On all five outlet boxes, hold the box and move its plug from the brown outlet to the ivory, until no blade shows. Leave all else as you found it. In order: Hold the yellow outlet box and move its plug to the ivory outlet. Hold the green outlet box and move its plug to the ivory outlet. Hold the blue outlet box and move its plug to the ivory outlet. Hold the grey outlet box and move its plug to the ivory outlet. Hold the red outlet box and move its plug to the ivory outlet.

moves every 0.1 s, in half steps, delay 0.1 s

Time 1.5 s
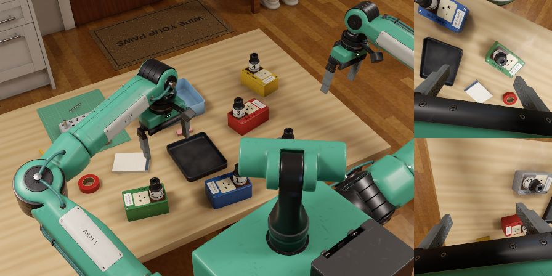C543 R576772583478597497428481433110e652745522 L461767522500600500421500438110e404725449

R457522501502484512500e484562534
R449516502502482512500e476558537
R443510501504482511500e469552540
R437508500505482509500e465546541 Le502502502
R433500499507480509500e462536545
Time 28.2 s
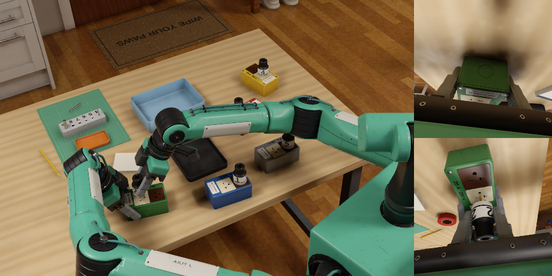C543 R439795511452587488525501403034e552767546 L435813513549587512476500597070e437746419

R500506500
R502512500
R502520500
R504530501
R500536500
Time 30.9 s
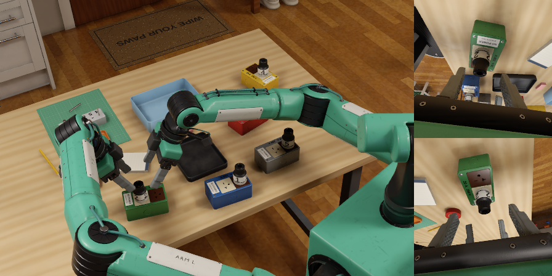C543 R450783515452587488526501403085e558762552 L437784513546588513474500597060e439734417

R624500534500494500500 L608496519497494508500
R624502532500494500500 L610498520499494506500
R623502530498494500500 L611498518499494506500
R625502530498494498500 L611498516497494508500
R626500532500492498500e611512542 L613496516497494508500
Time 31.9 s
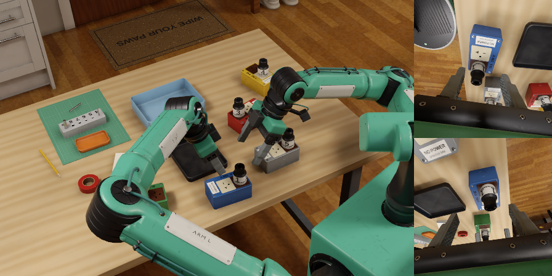C543 R514785532453586482536500407085e615770578 L494783522532594513464500593060e448716426

R524556504500498500500 L520516501500498500500
R508542499 L507512497
R502522498 L503506496
hold
hold
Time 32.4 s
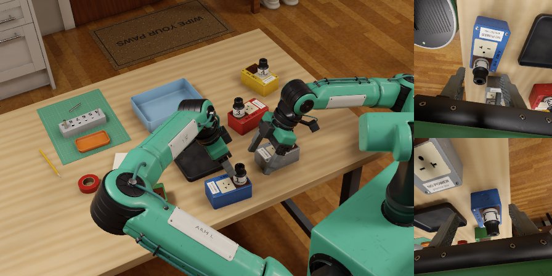C543 R519796533453586481537500407085e626777578 L498787523532594513462500593060e450715430

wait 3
R499498496 L499498496
hold
R499500496 L499498496
hold
hold
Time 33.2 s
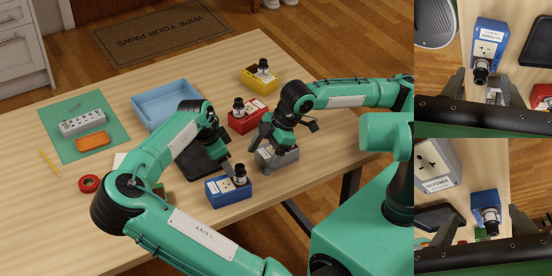C543 R518796532453586481537500407085e626777578 L498787522532594513463500593060e449715430

R489510492499500504500 L508510501501500496500
R478524486496498510500 L517522505503500494500
R467538480494498513500 L525532508504500490500
R461546480493500517500 L529536509506500487500
R457550479493500519500 L531542509506500485500
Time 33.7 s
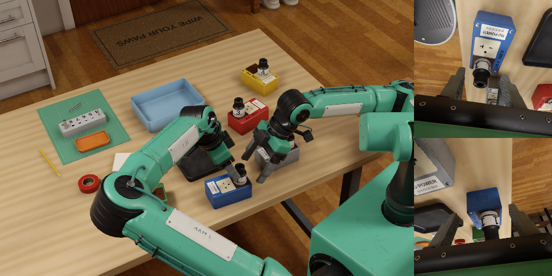C543 R513802530447582478538500408085e624781577 L502792524537592514463501593060e449718431

R459548479493500519500 L527542508506500487500
R468538485493500517500 L523532508506500489500
R479526491496500512500 L517522505503500492500
R489514494499500508500 L510512502
R495506495499500504500 L504504499502500498500
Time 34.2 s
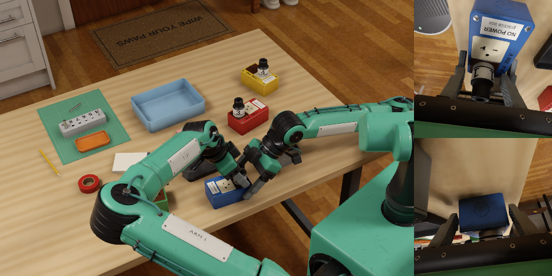C543 R504813526437573474538500408085e624793573 L508801526546587518463501593060e446727434

L502500498
hold
hold
R500498498500500500460 L500498498500500500460
R500498498500500500460 L500498498500500500460
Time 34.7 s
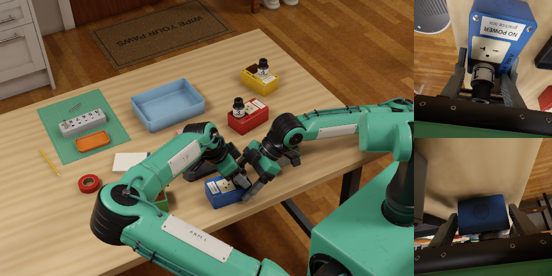C543 R504813526436572474538500408085e624794573 L508801526546587519463500593058e446728434

R500498498500500500460 L500498498500500500460
R500498498500500500490 L500498498500500500490
R500502498500500500490 L500498498500500500490
R500508498500500500490 L502496498500500500490
R500512498 L502490498
R500518498 L500482498
R500522498 L500470498
L500460498
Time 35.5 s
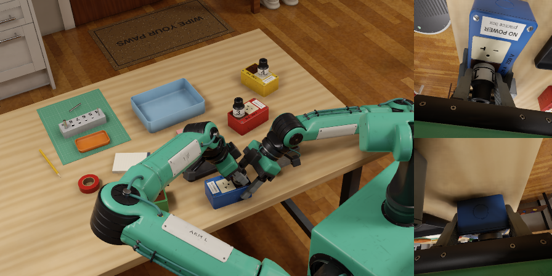C543 R504813525436572473538500408070e624794573 L508801526546587518463500593034e446728434

R502520500 L500452498
R502514500 L500454498
R502510500 L500476498
L500496502
hold
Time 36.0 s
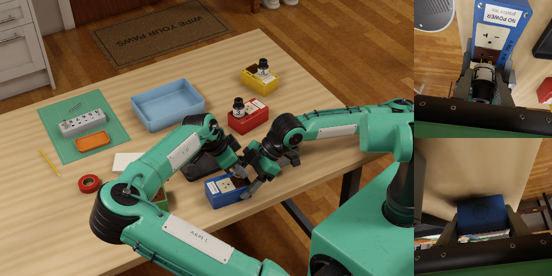C543 R504813525436572473539500408070e624794573 L508794526546587519463500593034e446725433

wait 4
L502498500
hold
hold
hold
R502508500 L476502488500500502500
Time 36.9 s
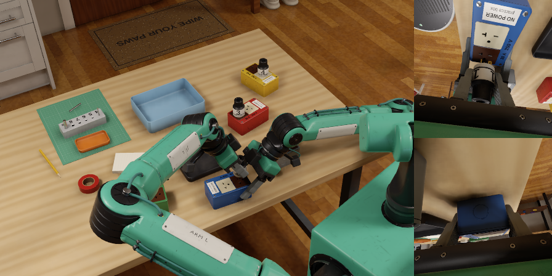C543 R504813525436572473538500408070e624794573 L508794526546587519463500593034e447725433

L451504478
L451502478498500502500
L468502485
L487500494
hold
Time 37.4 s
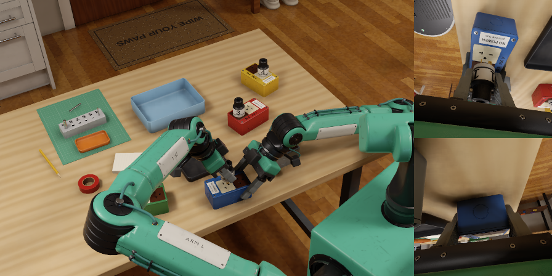C543 R504813525436572473538500408070e624794573 L499795523545587518463501593034e444727427

L500498498
hold
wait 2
L500500500
L500502500502498500500
L500508500
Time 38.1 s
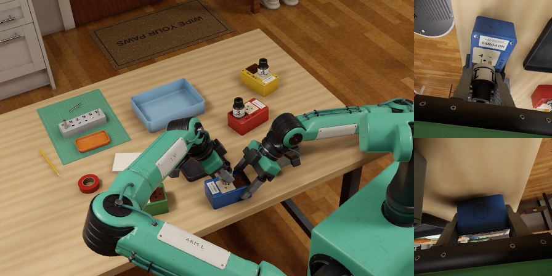C543 R504813525436572473538500408070e624794573 L499795522545587518463501593034e444727427

L500514498
L502522498
L502526500
L502532500
L502536500
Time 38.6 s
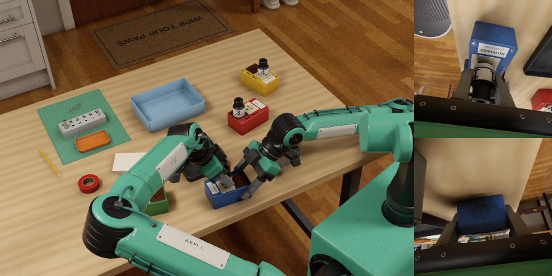C543 R504813525436572473538500408070e624794573 L498799522545587519462500592034e443728427

L502538500
L502540500
L502536500
hold
hold
L502518500
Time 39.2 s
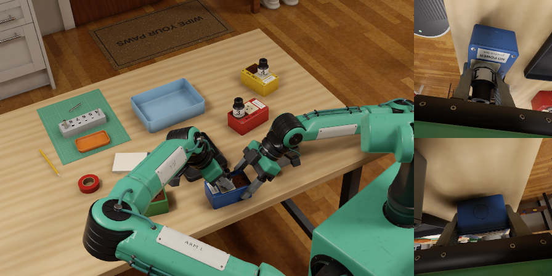C543 R504813525436572473538500408070e624794573 L498801522546587519462500592034e442731427

R500506498500500500515 L502506500499500504510
L502504500
L504500501
hold
hold
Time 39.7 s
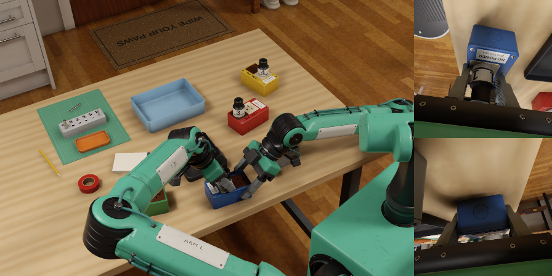C543 R504814526436572473538500408085e624795573 L499802523545587519462500593044e443730428

hold
R502494498 L501496496500500500508
R506474501 L499484496
R512448502e500470510 L494470497
R518418503e499454516 L491450494
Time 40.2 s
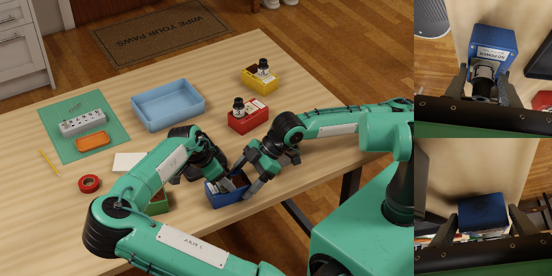C543 R504811526436572473538500408085e624794573 L498800522545587519462500592052e443729427

R523396508500500500510 L493436495500500500507
R534394518500500498500 L502434502500500502500e512468500
R546404528501498496500 L514442516497498504500e519466519
R565436549503496492500 L541460537497496506500e531468549
R580466568506494489500 L564480555497496506500e541470571
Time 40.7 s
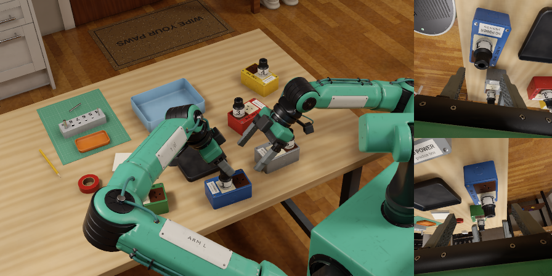C543 R513786531438574474539500408095e627780577 L499785524543588518461500592059e445722426

R589488577506494489500 L577492565497494508500e553474587
R591498577506494487500 L580496570497494508500
R591500577506494487500 L582498568497494508500
R589500577506494487500 L581500566497494508500
R587506577506494487500 L579500565496494510500
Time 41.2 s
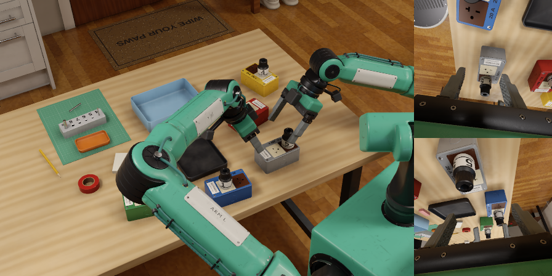C543 R537784552447581475544500410095e650773576 L520783542536592517456501590059e460714447

R582512572506494487500 L573502560497494508500
R560534552506496491500e552492482 L554508545499496506500
R534554530503498492500 L530514525
R514552512 L513514508502498500500
R504538503502500498500 L504512501
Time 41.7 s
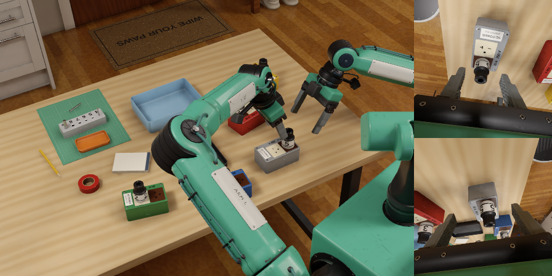C543 R553792567456586476547499412095e666771571 L534786555530594516453500588059e476713464

R502518498
L500500498
R500498498
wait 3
L499498496
hold
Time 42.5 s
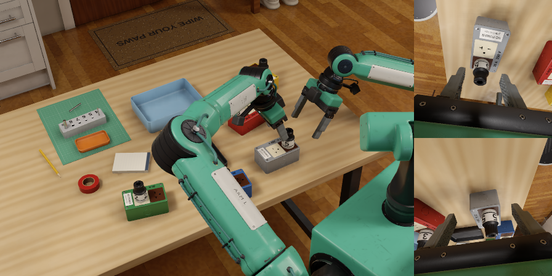C543 R554796567456587476547500412095e667772570 L535787555530594516453500588059e476714465

L499498496
hold
hold
R489510490497498504500 L506508501500500498500
R476524484494498509500 L515520506503500494500
R465538478492500513500 L523532510506500491500
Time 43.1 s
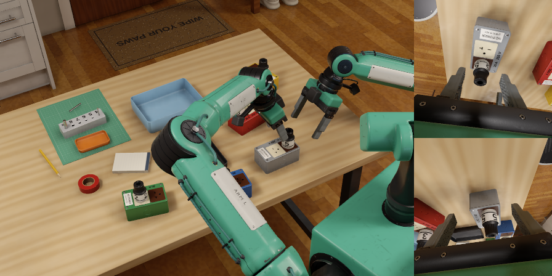C543 R553797567455586476548500412095e667773570 L535787555531594516453500588059e476714465

R459546475491500517500 L526536512506500489500
R458550473491498519500 L528540513506500487500
R459548475491500519500 L526540512508500487500
R469538481492500515500 L521532507508500489500
R478526486494500511500 L514522504505498493500
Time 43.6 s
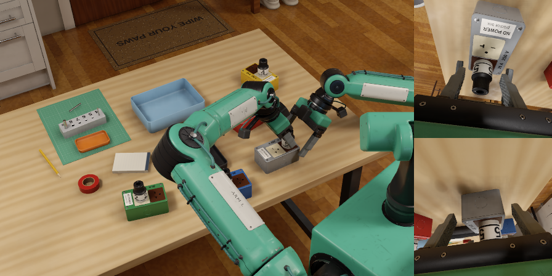C543 R542809561443576468548499412095e665780569 L541798559540589521453500588059e475723469

R487514492 L508510501
R495506495 L504504499500500498500
hold
L500498498
hold
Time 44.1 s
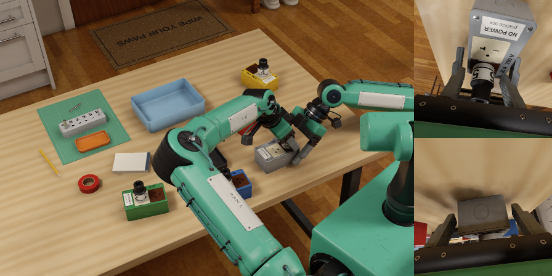C543 R539814559440572466548500412095e665784568 L544801560544587523452501588059e474726470

R500498498500500502460 L500498498500500500460
R500498498500500502460 L498498498500500500460
R500498498500500500460 L501498496502500500460
R499496496500500500490 L498498498502500500490
R499500496500500500490 L498496498500500500490
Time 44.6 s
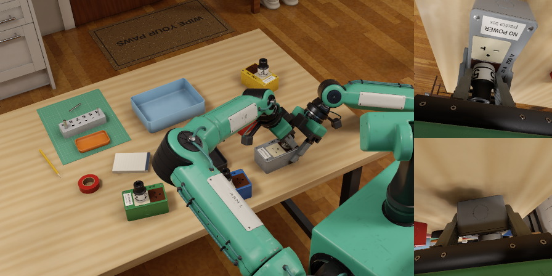C543 R539814559439572466548500412070e665784568 L544801560544587523452500588035e474726470

R501506496500500500490 L500494498500500500490
R500512498 L500490498
R500516498 L500480498
R500520498 L500470498
L500458498
